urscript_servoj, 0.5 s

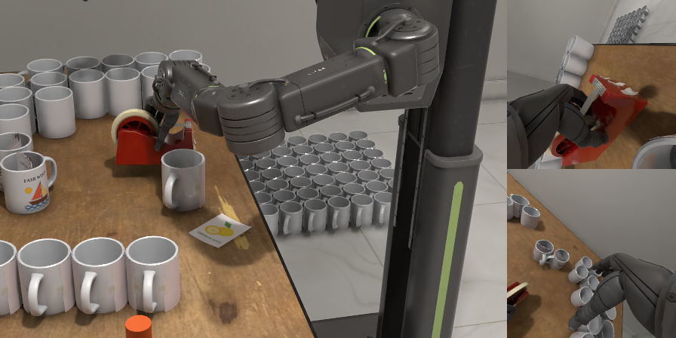R joints 137 47 -118 106 -89 69 -123, 535 -194 1152, 0 0 -100, 100 0 0, 81, tips 13 -10 103, 18 89 104, 3 90 105, -11 90 102, -24 88 86. L joints 81 23 -96 104 73 -41 -22, 464 -81 886, 34 -6 -94, 17 99 0, 47, tips 13 -9 105, 17 -68 105, 4 -68 106, -11 -68 102, -23 -74 92. Torso joints 693. Camera 629 1444 1654, -20 -85 -48, -98 22 2
servoj([2.3979, 0.8256, -2.0558, 1.8583, -1.5510, 1.2000, -2.1414]) # right
rq_move(0) # right
set_thumb([0.013, -0.010, 0.103]) # right
set_index([0.018, 0.089, 0.104]) # right
set_middle([0.003, 0.090, 0.105]) # right
set_ring([-0.011, 0.090, 0.102]) # right
set_little([-0.024, 0.088, 0.086]) # right
servoj([1.4082, 0.4016, -1.6830, 1.8064, 1.2708, -0.7228, -0.3797]) # left
rq_move(106) # left
set_thumb([0.013, -0.009, 0.105]) # left
set_index([0.017, -0.068, 0.105]) # left
set_middle([0.004, -0.068, 0.106]) # left
set_ring([-0.011, -0.068, 0.102]) # left
set_little([-0.023, -0.074, 0.092]) # left
set_torso([0.693])

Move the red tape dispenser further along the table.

servoj([2.3979, 0.8246, -2.0558, 1.8598, -1.5517, 1.2000, -2.1391]) # right
servoj([1.3639, 0.1483, -1.6821, 1.6782, 1.4006, -0.7295, -0.6194]) # left
rq_move(152) # left
set_thumb([0.012, -0.043, 0.096]) # left
set_index([0.017, -0.049, 0.102]) # left
set_middle([0.004, -0.056, 0.103]) # left
set_ring([-0.010, -0.064, 0.102]) # left
set_little([-0.023, -0.075, 0.092]) # left
